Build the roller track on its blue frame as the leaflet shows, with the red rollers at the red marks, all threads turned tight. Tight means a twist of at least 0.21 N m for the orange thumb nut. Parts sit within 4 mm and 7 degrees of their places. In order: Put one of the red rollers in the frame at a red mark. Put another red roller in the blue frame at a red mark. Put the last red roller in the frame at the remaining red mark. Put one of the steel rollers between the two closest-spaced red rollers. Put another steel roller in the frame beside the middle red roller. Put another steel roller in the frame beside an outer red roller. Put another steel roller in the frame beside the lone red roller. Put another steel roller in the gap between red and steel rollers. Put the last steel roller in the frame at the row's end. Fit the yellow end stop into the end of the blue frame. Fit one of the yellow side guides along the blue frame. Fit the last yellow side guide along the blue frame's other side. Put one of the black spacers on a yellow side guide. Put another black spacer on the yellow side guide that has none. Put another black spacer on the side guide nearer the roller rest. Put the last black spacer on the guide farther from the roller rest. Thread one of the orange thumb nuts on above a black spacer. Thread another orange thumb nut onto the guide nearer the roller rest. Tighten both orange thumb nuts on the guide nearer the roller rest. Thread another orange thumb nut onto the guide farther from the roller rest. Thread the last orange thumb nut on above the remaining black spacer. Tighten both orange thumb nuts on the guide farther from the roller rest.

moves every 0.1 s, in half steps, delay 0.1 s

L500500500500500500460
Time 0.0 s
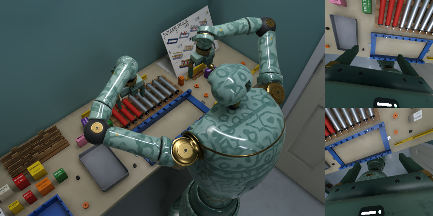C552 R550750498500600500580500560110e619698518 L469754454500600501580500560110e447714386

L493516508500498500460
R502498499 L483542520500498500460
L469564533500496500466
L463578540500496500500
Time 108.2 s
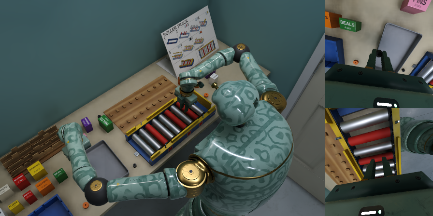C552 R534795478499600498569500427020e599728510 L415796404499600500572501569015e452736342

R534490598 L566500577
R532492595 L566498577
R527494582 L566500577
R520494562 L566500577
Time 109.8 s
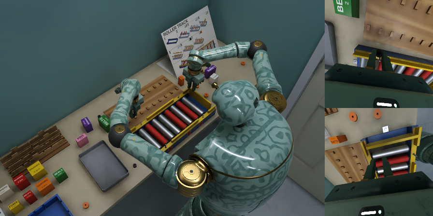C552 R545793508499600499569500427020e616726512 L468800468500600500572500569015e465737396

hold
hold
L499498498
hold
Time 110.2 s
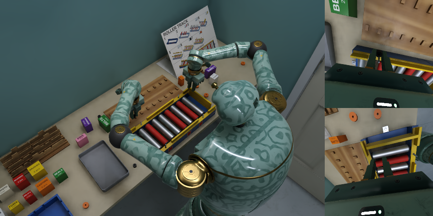C552 R544792508499600499569500427020e616726512 L468802468500600500572500569015e465738396

hold
hold
L525500483
L546502468
L545506469
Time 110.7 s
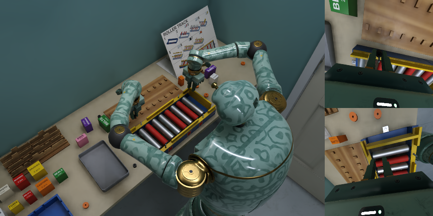C552 R544793508499600499569499427020e616726512 L470802467500600500572500569015e464738395

L534510478
L519508489
hold
hold
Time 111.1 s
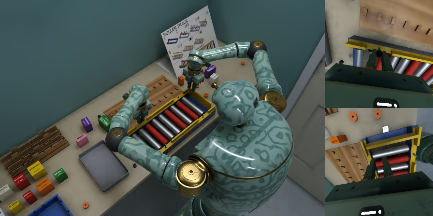C552 R544792508499600499569500427020e616726512 L478803462500600500572500569015e462737392

hold
L499504498
L499508498
L500510500
L499512498
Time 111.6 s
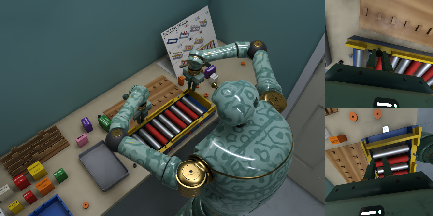C552 R545792508499600499569500427020e616726512 L478804462500600500573500569015e462738392

L499512498
L499510498
L499510498
L499510498
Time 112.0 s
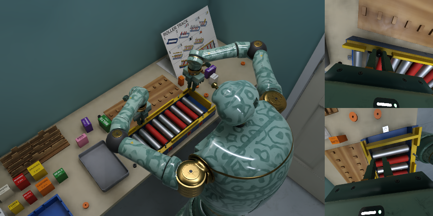C552 R545792508499600499569500427020e616726512 L478807462500600500572500569015e462740392

L499510498
L499512498
L499512498
L499510498
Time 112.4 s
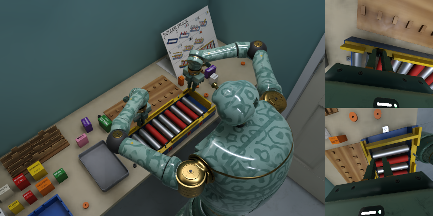C552 R545792508499600499569500427020e616726512 L478809462500600500572500569015e462741392

L499506498
hold
hold
L500500500
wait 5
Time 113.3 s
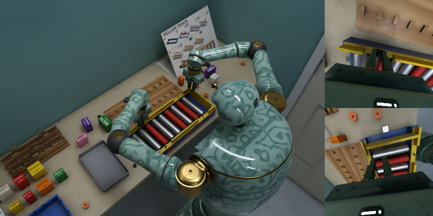C552 R545792508499600499569500427020e616726512 L478810462500600500572500569015e463742392

hold
hold
L500500500500500500510
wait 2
L502498499
L502492499
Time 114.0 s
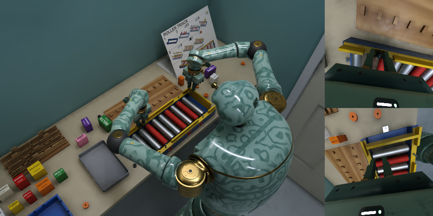C552 R544792508499600499569500427020e616726512 L477811462500600500572500569025e463742392

L501470497
L498448489
L496438465
L496442442
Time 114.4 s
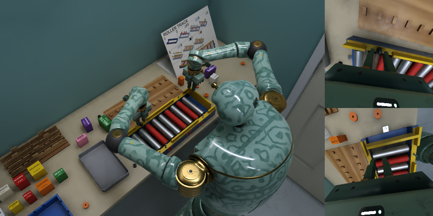C552 R544792508499600499569500427020e616726512 L477804461500600500572500569025e462738391

L492464419
L489488407500500500506
L491498401
L492500403
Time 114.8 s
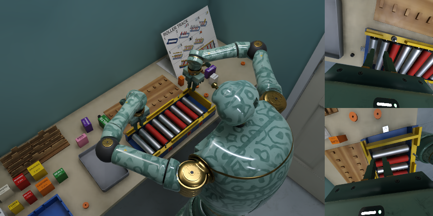C552 R544792508499600499569499427020e616726512 L475796442499600501573500569031e453732371

L492500403
L491502401
L491510401
L492524412498500497500
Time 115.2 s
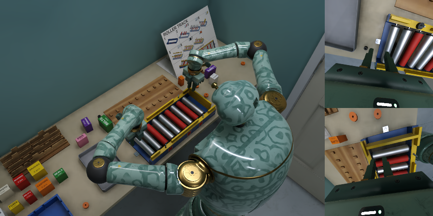C552 R544792508499600499569499427020e616726512 L473796424499600501573500569031e451732355

L495552436
L497570460
L499566482498500501500
L500548496
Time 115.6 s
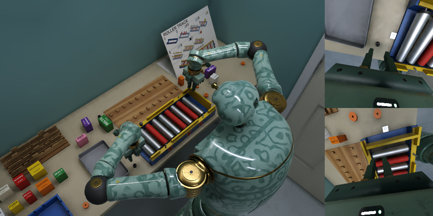C552 R544792508499600499569500427020e616726512 L472807409500600501573499569031e452737341

L502524499
hold
hold
hold
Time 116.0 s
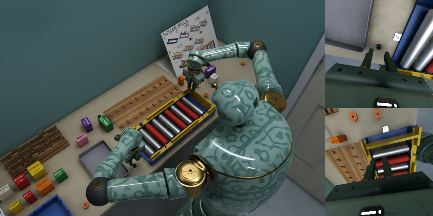C552 R544792508499600499569500427020e616726512 L472813409500600500573500569031e452740341

hold
L500516500
L498532501
L498536501
L500532500
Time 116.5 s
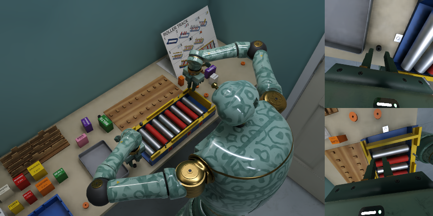C552 R544792508499600499569500427020e616726512 L472817409500600500573500569031e452742342

L502530499
L502526499
L499514498
hold
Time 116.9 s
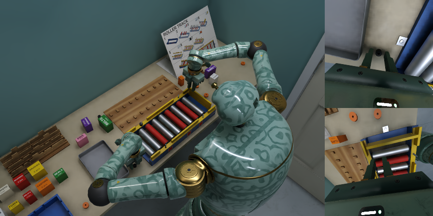C552 R544792508499600499569500427020e616726512 L472824409500600500573500569031e452746343

hold
hold
L501498502500500500468
hold
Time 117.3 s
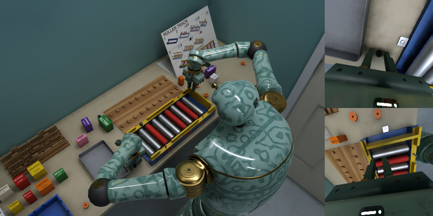C552 R544792508499600499569500427020e616726512 L472824409500600500573500569031e452746343

L502500499
hold
R501500497500494500512 L501484497
R500502493500482500500 L499458498
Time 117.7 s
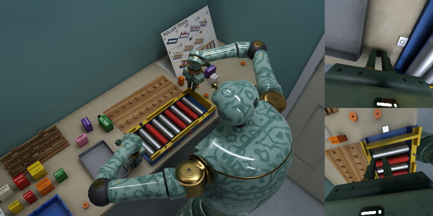C552 R544792508499600499569500428020e616726512 L472824409500600500573500569016e452746343

R499502491500472500500 L500434500
R499502491500468500500 L500416500
R501502490501466502500 L509410507
R500502488501464502500 L523412519
